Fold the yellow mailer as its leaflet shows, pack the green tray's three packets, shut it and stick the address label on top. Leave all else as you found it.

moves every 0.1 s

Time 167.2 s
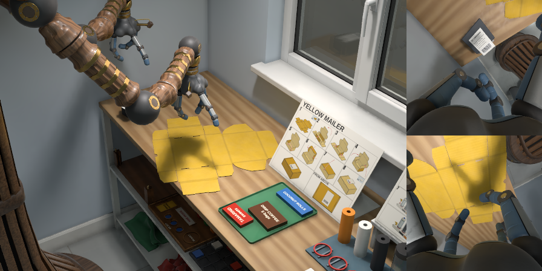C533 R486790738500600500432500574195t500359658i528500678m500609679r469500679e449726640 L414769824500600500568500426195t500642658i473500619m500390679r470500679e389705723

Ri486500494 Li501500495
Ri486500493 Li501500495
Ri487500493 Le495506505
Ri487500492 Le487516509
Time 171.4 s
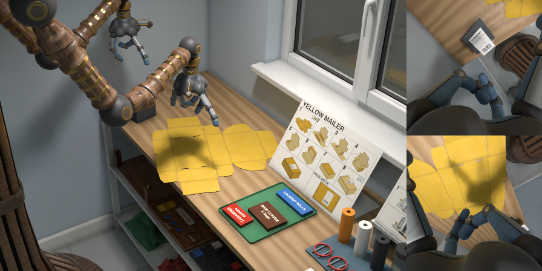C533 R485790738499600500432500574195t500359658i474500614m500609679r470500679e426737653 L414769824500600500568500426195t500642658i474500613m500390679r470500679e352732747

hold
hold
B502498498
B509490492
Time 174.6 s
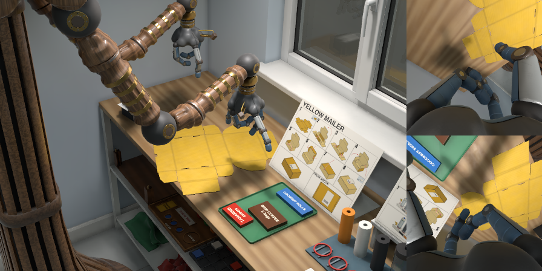C533 R536790701500600500447500585195t500359658i474500613m500609679r470500679e463737628 L482769798500600500553500415160t500570684i474500613m500390679r504500659e407732733

Lt500469495r510500489
Lt500469492r510500489
Lt500474492r509500489
Lt500478493r509500488
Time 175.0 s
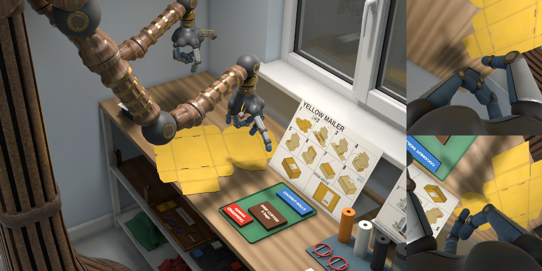C533 R536790701500600500447500585195t500359658i474500613m500609679r470500679e463737628 L482769798500600500553500415123t500533676i474500613m500390679r514500647e407732733

L500499499t500481493r508500488
L500499498t500481490i500500501r508500488
Lt500478484r508500488
Lt500480485r508500488
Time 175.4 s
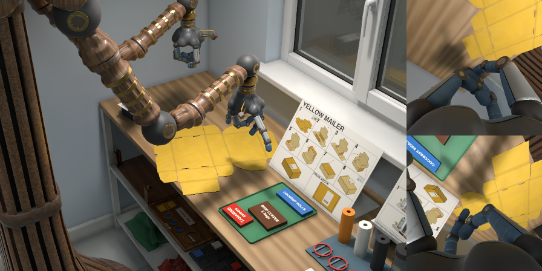C533 R536790701500600500447500585195t500359658i474500613m500609679r470500679e463737628 L482769798500600500553500415097t500507662i474500611m500390679r516500643e407732733

Lt500482486
Lt500485488r508500488
Rt500504503r507500500 Lt500485487r507501488
Rt500520515r514500494 L499499500t500485486r507503488
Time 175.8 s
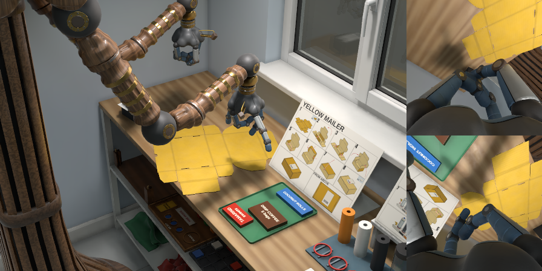C533 R536790701500600500447500585195t500361660i474500613m500609679r473500679e463737628 L482769798500600500553500415089t500499658i474499609m500390679r517495640e407732733

Rt500521515r514500494 Lt500486486r507504488
Rt500522513r514500493 Lt500485485r507505488
Rt500523511r513500492 Lt500484483
Rt500525509r513500492 Lt500484483r507506488
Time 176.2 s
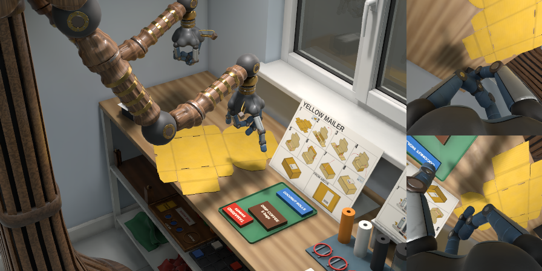C533 R536790701500600500447500585195t500391678i474500613m500609679r490500670e463737628 L482769798500600500553500415084t500494657i473500608m500390679r517493638e407732733

Rt500532507r512500491 Lt500484482
Rt500532505r512500491 Lt500484481r507507488
Rt500532502r511500491 Lr507507488
Rt500532498r511500490 Lt500485481r506507489
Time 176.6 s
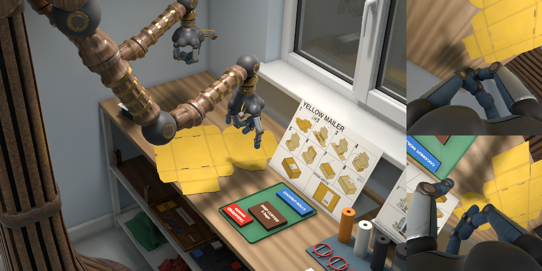C533 R536790701500600500447500585159t500431685i474500613m500609679r504500659e463737628 L482769798500600500553500415081t500491655i473500609m500390679r517490635e407732733

Rt500531496r510500490 Lr506507489
Rt500531492r510500489 Lt500486481r506507489
Rt500527491r509500489 Lt500485480r506507489
Rt500524491r509500489 Lt500485479r506507489
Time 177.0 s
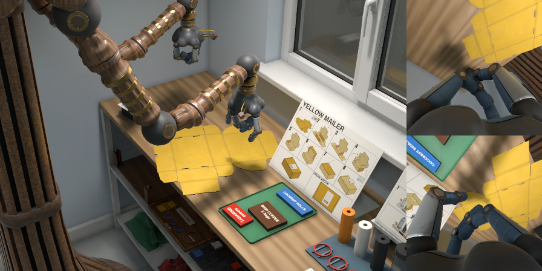C533 R536790701500600500447500585121t500469676i474500613m500609679r515500648e463737628 L482769798500600500553500415078t500488654i473501609m500390679r517488633e407732733

Rt500520492r508500488 Lt500485479r506507489
R500499499t500519490r508500488 Lt500485479r506507489
Rt500521484r508500488 Lr506507489
Rt500520484r508500488 Lt500486479
